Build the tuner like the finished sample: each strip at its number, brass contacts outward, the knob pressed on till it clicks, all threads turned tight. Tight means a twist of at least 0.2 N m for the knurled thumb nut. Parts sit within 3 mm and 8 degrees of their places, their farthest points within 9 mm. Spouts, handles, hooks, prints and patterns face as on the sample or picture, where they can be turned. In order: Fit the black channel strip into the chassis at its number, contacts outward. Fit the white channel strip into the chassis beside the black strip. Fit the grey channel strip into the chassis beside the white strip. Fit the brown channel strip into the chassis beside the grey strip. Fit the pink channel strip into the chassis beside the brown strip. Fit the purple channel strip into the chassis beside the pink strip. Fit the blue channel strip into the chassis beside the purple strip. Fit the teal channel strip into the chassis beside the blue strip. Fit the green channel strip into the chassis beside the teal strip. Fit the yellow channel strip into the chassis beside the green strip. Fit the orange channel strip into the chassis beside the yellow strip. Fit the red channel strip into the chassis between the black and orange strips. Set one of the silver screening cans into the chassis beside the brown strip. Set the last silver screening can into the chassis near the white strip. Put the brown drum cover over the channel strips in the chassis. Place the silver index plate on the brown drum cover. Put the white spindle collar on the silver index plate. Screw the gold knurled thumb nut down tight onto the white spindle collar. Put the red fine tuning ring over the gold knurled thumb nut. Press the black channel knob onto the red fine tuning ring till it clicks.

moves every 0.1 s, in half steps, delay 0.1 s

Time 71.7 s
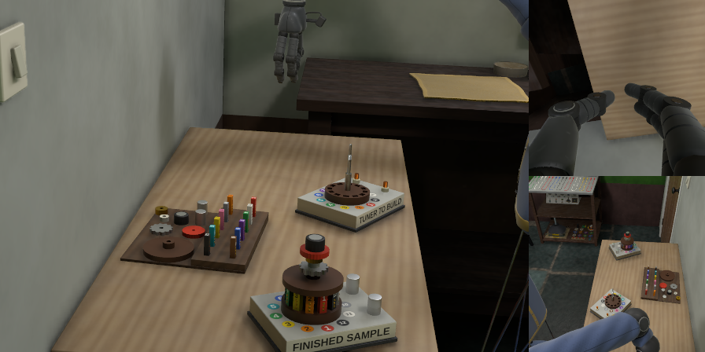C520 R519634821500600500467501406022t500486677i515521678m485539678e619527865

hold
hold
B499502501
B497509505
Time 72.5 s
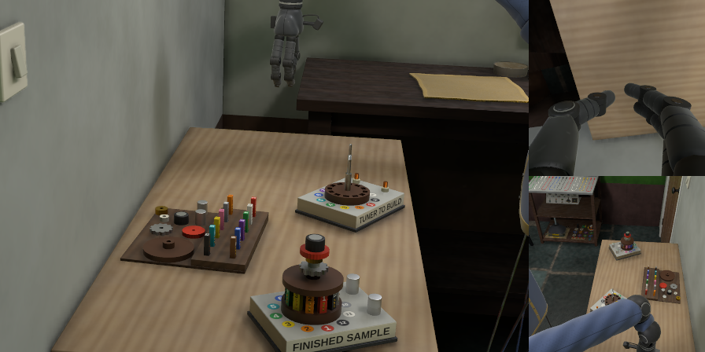C520 R516634808500600500470500405021t500486677i515520678m485539678e615527854

B483552526
B481557530
B479562532
B478563532
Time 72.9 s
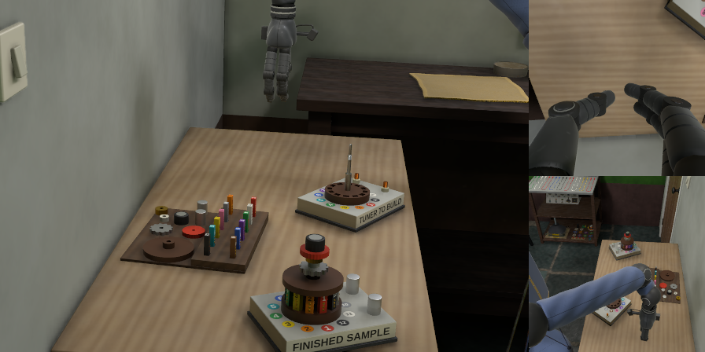C520 R510634763501600500479500402021t500486677i515520678m485539678e605527824

B478563532
B479561532
B480558530
B482553528
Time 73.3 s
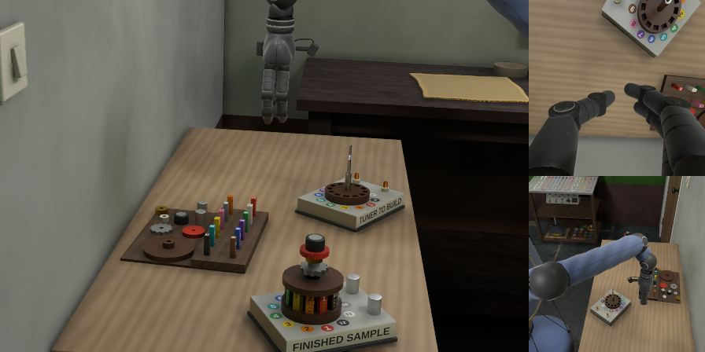C520 R508633716500600501488501401021t500486677i515521678m485539678e597527786

B485547524
B487539520
B489531516
B493521511
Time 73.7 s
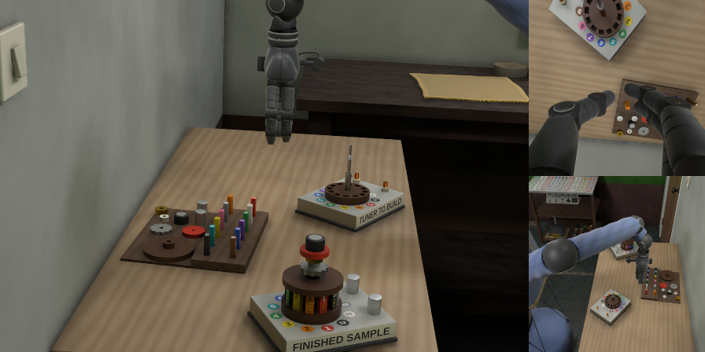C520 R509634683500600501495501400021t500486677i515521678m485539678e593527757

B497510505
hold
hold
hold
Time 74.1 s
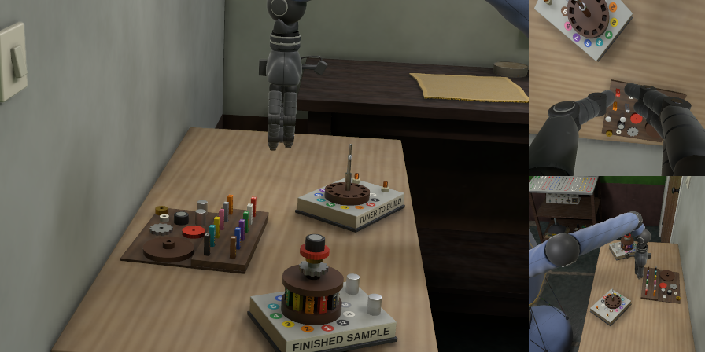C520 R509634676500600501497501400021t500486677i515520678m485539678e592527749

hold
hold
hold
hold
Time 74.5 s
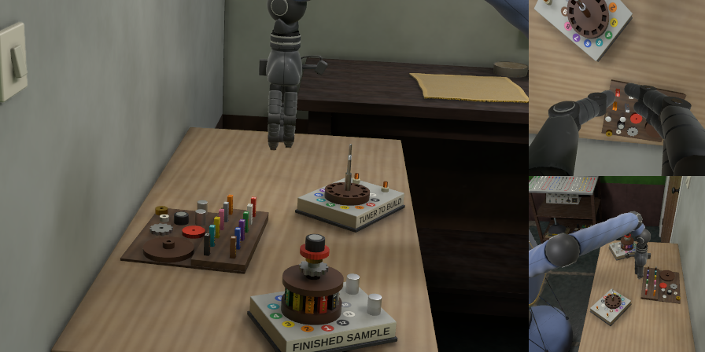C520 R509634676500600501497501400021t500486677i515520678m485539678e592527748

hold
R502498498
Re492500500
Re490494502
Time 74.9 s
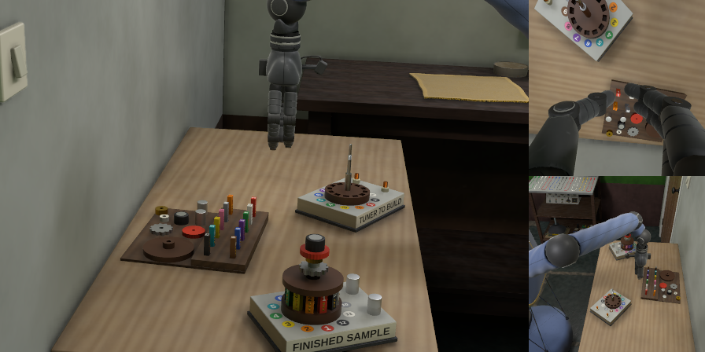C520 R509634677500600501497501400021t500486677i515520678m485539678e592527749

Re488492504
R502500498e486492506
Re484488506
Re484486506
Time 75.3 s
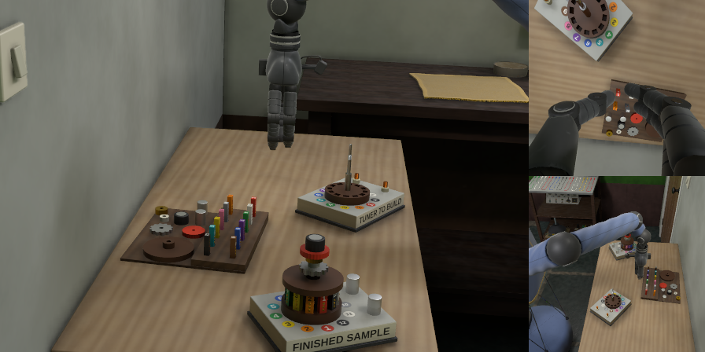C520 R509634677500600501497501400021t500486677i515520678m485539678e590524749

Re484486506
Re484486506
Re482486504
Re484486504
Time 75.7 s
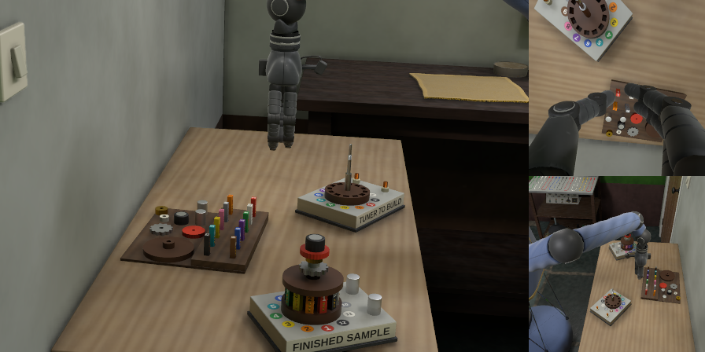C520 R509634677500600501497501400021t500486677i515520678m485539678e587520751

Re484486504
Re484486504
Re486488504
R502496498e488490502
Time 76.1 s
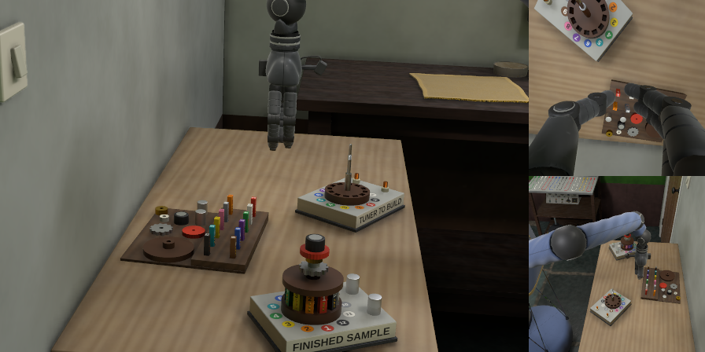C520 R509634676500600501497501400021t500486677i515520678m485539678e585516751

Re490494502
R502496498
Re494500500
hold
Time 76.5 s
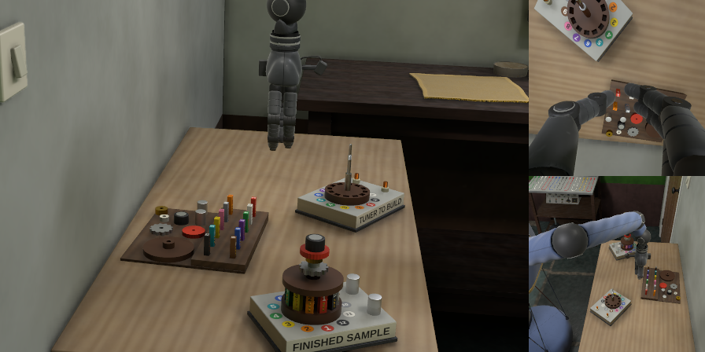C520 R509634677500600501497501400021t500486677i515520678m485539678e583513752

hold
hold
hold
R502482496
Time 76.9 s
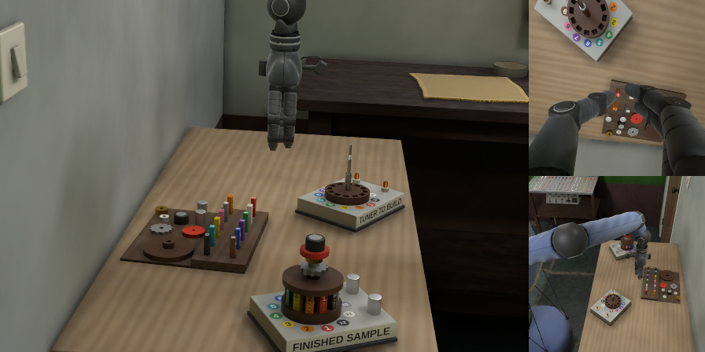C520 R509634677500600501497501400021t500486677i515520678m485539678e583513752

R500470494
R492462482
R484462468500496500500
R469478446500492500500
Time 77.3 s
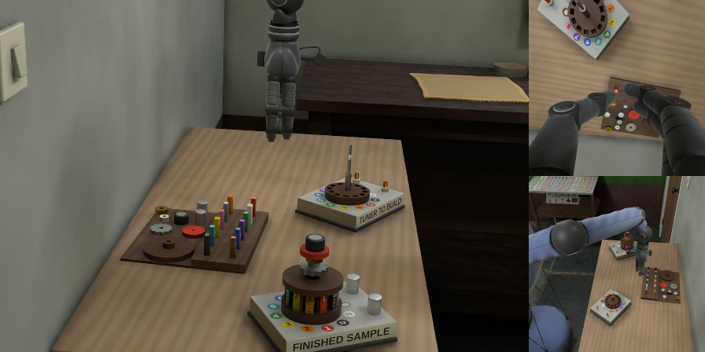C520 R508628674500600500497500400021t500486677i515520678m485539678e584511750

R455502427500492500500e463510418
R445528411502490500500
R439542401502486502500
R439552401500486502500
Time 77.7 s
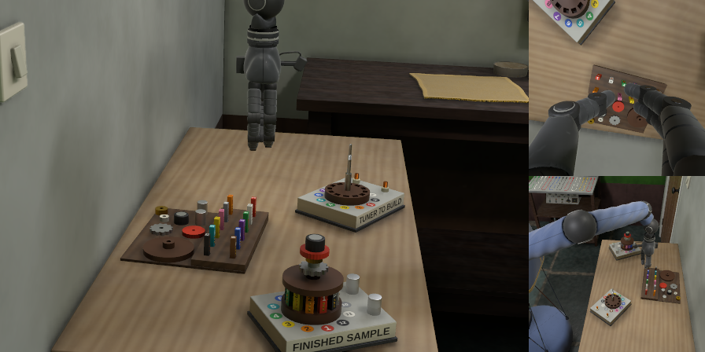C520 R499629661501600501503501400021t500486677i515520678m485539678e576512733

R441554403498486502500e453552391
R441556405498486502500
R443554407500486502500
R453548421500490502500
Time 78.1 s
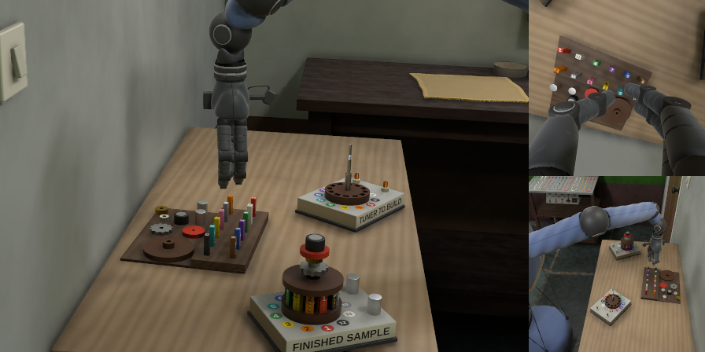C520 R484641640501600501514500401021t500486677i515520678m485539678e566522709

R463538436500494504500
R476526460
R488516478
R496506490
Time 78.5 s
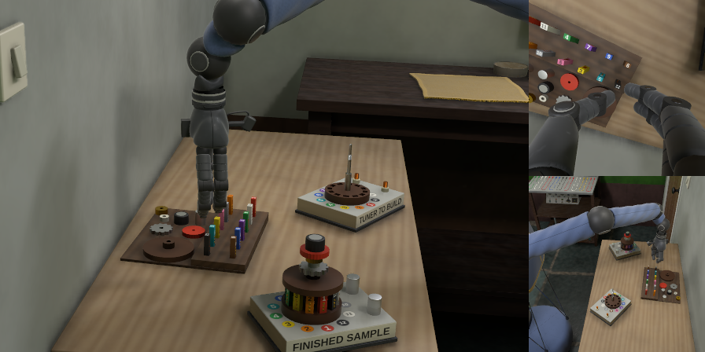C520 R475651625501600501519501402021t500486677i515520678m485539678e561532692

hold
hold
hold
R502494500498492500500
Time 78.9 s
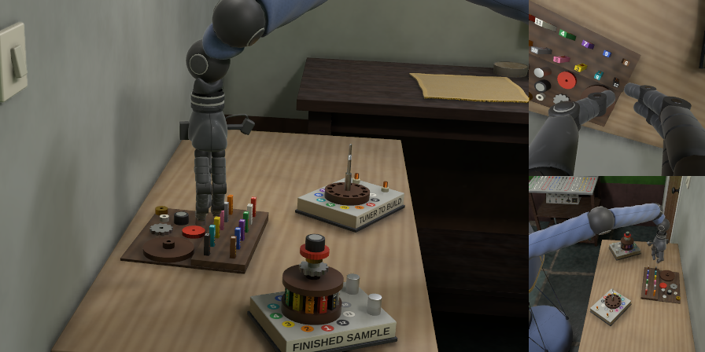C520 R475652624500600501519501402021t500486677i515520678m485539678e561533691

R502490500498482502500
R504492500498466502500e498502506
R506496500496450502500e498502512
R504500502494432502500
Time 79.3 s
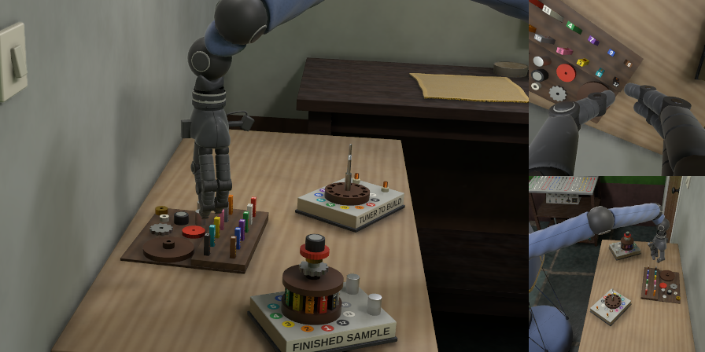C520 R475651625500600499538499407021t500486677i515520678m485539678e561532692

R504502502494420502500
R504504500492410502500
R504506500492406500500
R504506500492406498500
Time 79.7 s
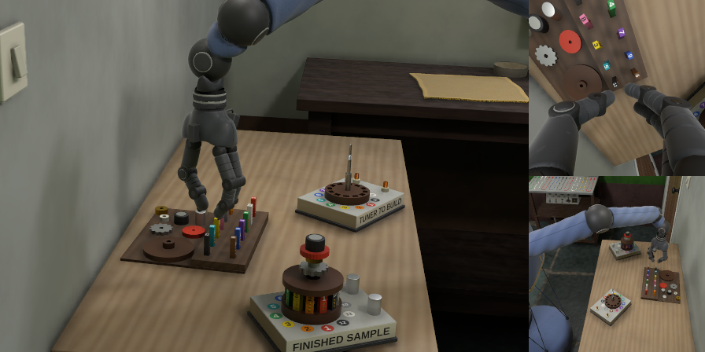C520 R476652625501600494585496447021t500486677i515521678m485539678e562529695

R502506500492404498500e506492466
R502506500492404496500
R504504498494406494500
R502504498494414496500e499514446
